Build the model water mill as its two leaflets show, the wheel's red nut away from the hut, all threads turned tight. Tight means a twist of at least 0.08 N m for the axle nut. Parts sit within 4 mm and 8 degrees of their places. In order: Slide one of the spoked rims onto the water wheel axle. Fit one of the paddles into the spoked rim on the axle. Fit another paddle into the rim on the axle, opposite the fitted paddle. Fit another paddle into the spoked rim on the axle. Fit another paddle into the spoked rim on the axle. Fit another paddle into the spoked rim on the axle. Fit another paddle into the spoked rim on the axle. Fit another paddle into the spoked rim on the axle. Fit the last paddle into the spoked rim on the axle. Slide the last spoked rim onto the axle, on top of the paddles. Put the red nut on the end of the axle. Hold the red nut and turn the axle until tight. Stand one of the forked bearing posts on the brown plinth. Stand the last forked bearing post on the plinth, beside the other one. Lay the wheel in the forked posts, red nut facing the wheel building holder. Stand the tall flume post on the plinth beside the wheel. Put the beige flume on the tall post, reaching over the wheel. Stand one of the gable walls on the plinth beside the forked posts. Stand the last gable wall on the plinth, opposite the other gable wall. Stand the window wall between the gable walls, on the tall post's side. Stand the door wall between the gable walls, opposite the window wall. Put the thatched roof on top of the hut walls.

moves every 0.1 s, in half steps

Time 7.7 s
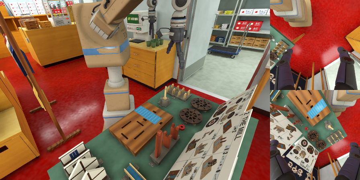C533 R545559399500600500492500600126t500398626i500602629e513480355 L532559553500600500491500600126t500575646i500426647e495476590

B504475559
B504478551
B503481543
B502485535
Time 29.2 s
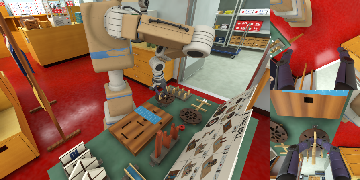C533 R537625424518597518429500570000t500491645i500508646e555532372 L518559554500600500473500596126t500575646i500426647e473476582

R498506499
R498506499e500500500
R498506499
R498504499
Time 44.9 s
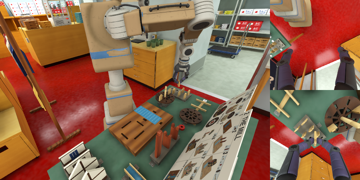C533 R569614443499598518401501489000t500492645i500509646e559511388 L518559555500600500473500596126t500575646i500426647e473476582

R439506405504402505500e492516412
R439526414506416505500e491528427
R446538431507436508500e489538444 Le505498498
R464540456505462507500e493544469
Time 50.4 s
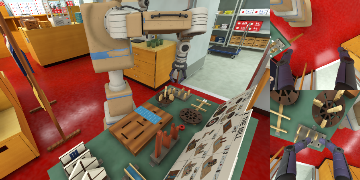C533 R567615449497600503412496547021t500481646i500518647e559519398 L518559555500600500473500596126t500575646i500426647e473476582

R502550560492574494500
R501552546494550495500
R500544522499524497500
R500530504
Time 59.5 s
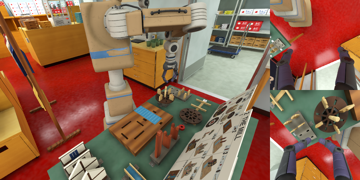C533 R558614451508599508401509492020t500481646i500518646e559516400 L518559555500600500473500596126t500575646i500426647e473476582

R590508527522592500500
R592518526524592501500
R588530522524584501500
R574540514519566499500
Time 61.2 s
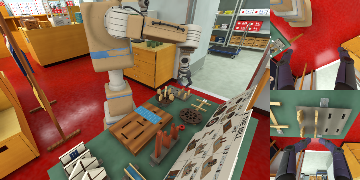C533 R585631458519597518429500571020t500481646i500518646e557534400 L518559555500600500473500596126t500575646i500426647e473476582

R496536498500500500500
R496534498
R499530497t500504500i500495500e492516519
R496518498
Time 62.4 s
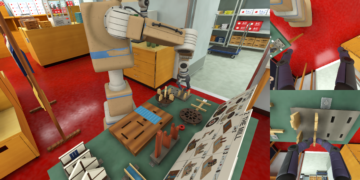C533 R585638458519597518429500571002t500490646i500508646e555538403 L518559555500600500473500596126t500575646i500426647e473476582

Rt500514493i500480490
hold
R497496496
R497484496
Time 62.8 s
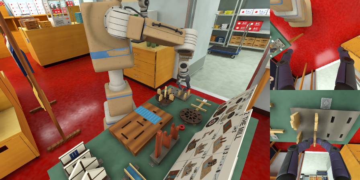C533 R585638458518597518429500571000t500490645i500507646e555538403 L518559555500600500473500596126t500575646i500426647e473476582

R499468497
R499456497
R494448495
R485428485499496502500
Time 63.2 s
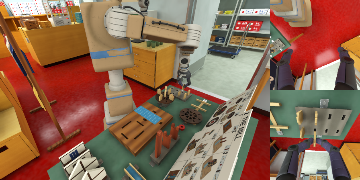C533 R584629457519597518429500571000t500490645i500507646e557534400 L518559555500600500473500596126t500575646i500426647e473476582

R473414470497488501500
R455420444497474501500
R437432422498460504500
R426450409498450504500
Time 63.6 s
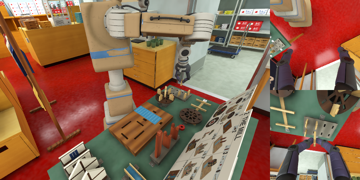C533 R574613446514597521416501554000t500490645i500507646e559523386 L518559555500600500473500596126t500575646i500426647e473476582

R419464405498444504500e487462396
R414478405500440504500
R412486410501442503500
R416504424502452501500
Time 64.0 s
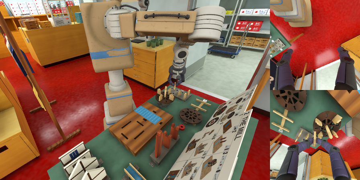C533 R557609427505597525401501517000t500490645i500507646e554517364 L518559554500600500473500596126t500575646i500426647e473476582

R422522438502462501500
R445546459501476503500
R464562479501488503500
R482556491
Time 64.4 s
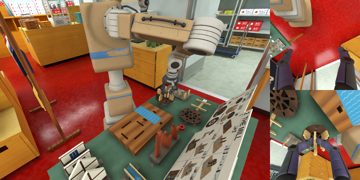C533 R546620420500597526400500502000t500490645i500507646e549524354 L518559554500600500473500596126t500575646i500426647e473476582

R492538498500498500500
R496520498
R498506499
R498498499
hold
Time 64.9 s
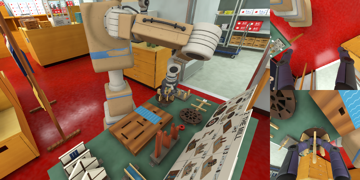C533 R546624420500597526400500501000t500490645i500507646e549528355 L518559554500600500473500596126t500575646i500426647e473476582

hold
hold
hold
R498498499
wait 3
R497498501
hold
R499498502
R499498502
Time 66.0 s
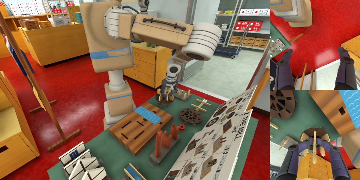C533 R546624420500597526400500501000t500490645i500507646e549528355 L518559554500600500473500596126t500575646i500426647e473476582

R497498501
hold
hold
R497502501
R496504500
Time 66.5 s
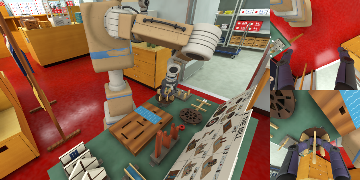C533 R546625421500597526400500501000t500490645i500507646e549528355 L518559554500600500473500596126t500575646i500426647e473476582

R496506500
R497506501
R498506499
R498506499
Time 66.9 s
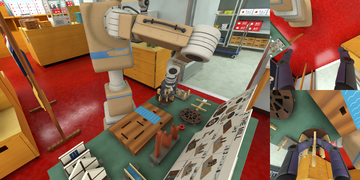C533 R546626420500597526400500501000t500490645i500507646e549529356 L518559554500600500473500596126t500575646i500426647e473476582

R498506499
R497506501e503500506
R497504501
R500502500
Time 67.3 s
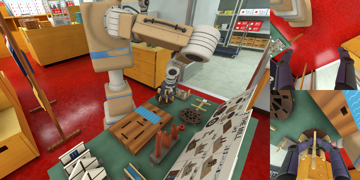C533 R546628421500597526400500501000t500490645i500507646e549530356 L518559554500600500473500596126t500575646i500426647e473476582

hold
R498500499
hold
hold
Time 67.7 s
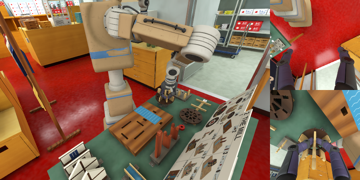C533 R546628421500597526400500501000t500491645i500507646e549530356 L518559554500600500473500596126t500575646i500426647e473476582

Rt500507497i500491496
Rt500501500i500499500
Rt500498500i500502500
Rt500496500i500504500
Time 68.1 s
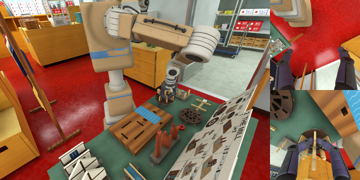C533 R546628421500597526400500501005t500489646i500510646e549530356 L518559554500600500473500596126t500575646i500426647e473476582

Rt500492500i500509500
Rt500492500i500509500
Rt500496500i500506500
hold
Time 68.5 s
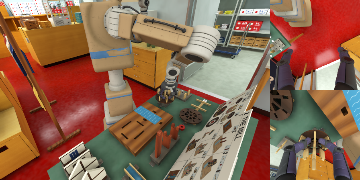C533 R546628421500597526400500501020t500481646i500518646e549530356 L518559554500600500473500596126t500575646i500426647e473476582

R498486499
R498466499
R501452498
R507448499499502502500
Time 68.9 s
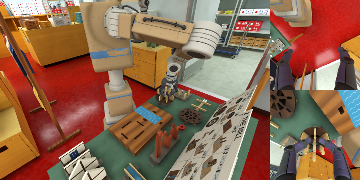C533 R546621420500597526400500502021t500481646i500518646e549527355 L518559554500600500473500596126t500575646i500426647e473476582

R529450506494510503500
R560458516486522509500
R581472538481540510500
R588488565477558510500e546480631
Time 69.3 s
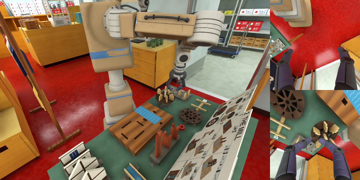C533 R559615425499599517403495523021t500481646i500518646e554520363 L519559554500600500473500596126t500575646i500426647e473476582

R579506587475568505500
R564520597477570501500
R548530593482562500500
R534540577489546499500
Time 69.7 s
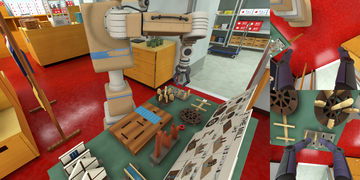C533 R573620444499600502424498565021t500481646i500518646e559522395 L519559555500600500473500596126t500575646i500426647e473476582

R522540548494528499500
R511538522
R503526504
R499514497
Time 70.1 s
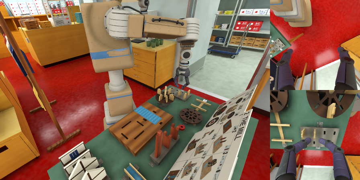C533 R575627449499600500429500571021t500481646i500518646e557529407 L518559555500600500473500596126t500575646i500426647e473476582

R499502497501500498500
hold
hold
R497500496
hold
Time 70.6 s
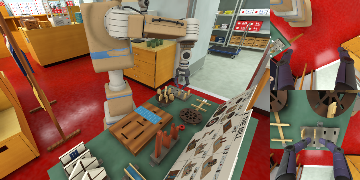C533 R576627449500600500430500571021t500481646i500518646e557529407 L518559555500600500473500596126t500575646i500426647e473476582

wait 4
R497496496
hold
hold
R497498496
hold
R497500496
R499512497
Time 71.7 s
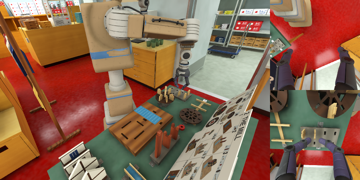C533 R575627449500600500430500571021t500481646i500518646e557529406 L518559555500600500473500596126t500575646i500426647e473476582

R499524497
R497532496
R497534496
R497534496
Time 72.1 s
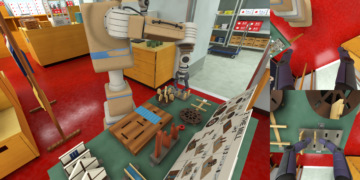C533 R575634448500600500429500571021t500481646i500518646e555534408 L518559555500600500473500596126t500575646i500426647e473476582

R499528497t500504500i500496500
R499516497
Rt500504500i500496500
Rt500504500i500496500
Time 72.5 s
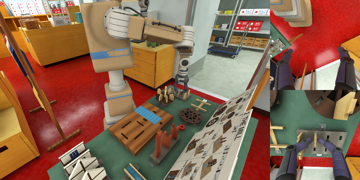C533 R576638448500600500429500571013t500485646i500515646e554537409 L518559555500600500473500596126t500575646i500426647e473476582

Rt500504500i500496500
Rt500504500i500496500
Rt500504500i500496500
Rt500504500i500496500
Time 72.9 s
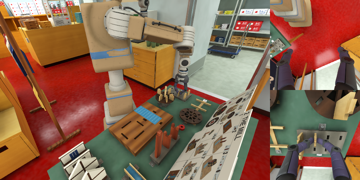C533 R576638448500600500429500571004t500490646i500511647e554537409 L518559555500600500473500596126t500575646i500426647e473476582

Rt500500499i500499500
Rt500504498i500491496
Rt500510495i500484492
Rt500513494i500480490
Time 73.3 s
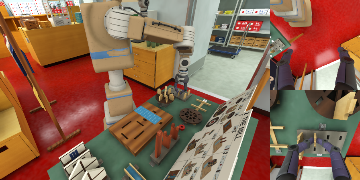C533 R576638448500600500430500571002t500491645i500509646e554537409 L518559555500600500473500596126t500575646i500426647e473476582

Ri500482491
Ri500481491
R496496498t500512494
R496484498
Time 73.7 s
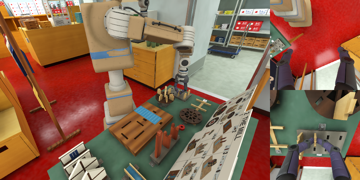C533 R575638448500600500429500571000t500491645i500509646e554537409 L518559555500600500473500596126t500575646i500426647e473476582

R496470498
R494460499
R487454502500496500500
R468440513500482500500
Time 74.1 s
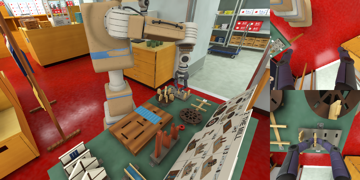C533 R574631449500600500429500570000t500492645i500509646e556532407 L518559555500600500473500596126t500575646i500426647e473476582

R449426523500466500500e508446506
R431430524499444502500
R421450517499428502500
R414476495499424502500
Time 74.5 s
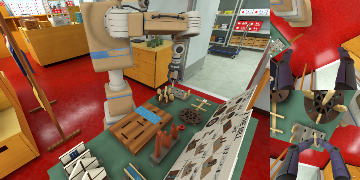C533 R562618454501600500408501540000t500492645i500509646e557522407 L518559555500600500473500596126t500575646i500426647e473476582

R417496472499430502500
R433512456499450502500
R449522451500470500500
R471528464500486500500
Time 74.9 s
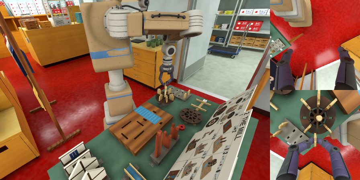C533 R548620447501600500400501503000t500492645i500509646e558522403 L518559555500600500473500596126t500575646i500426647e473476582

R488526485499496502500
R497516496
R498506499
hold
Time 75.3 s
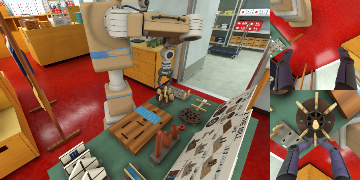C533 R546624445500600499400500501000t500492645i500509646e558525402 L518559555500600500473500596126t500575646i500426647e473476582

hold
hold
R499498497
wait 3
R497498496
R498500495
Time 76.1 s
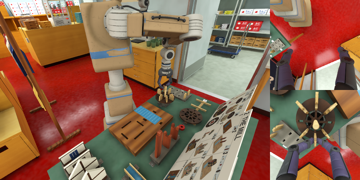C533 R546624445500600499400500501000t500492645i500509646e558525402 L518559555500600500473500596126t500575646i500426647e473476582

R498504495
R499506497
R499506497
R497506496
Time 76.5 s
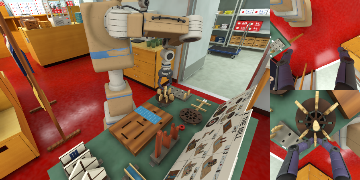C533 R546626445500600499400500501000t500492645i500509646e558526402 L518559555500600500473500596126t500575646i500426647e473476582

R497506496
R497506496
R499504497
R498502499
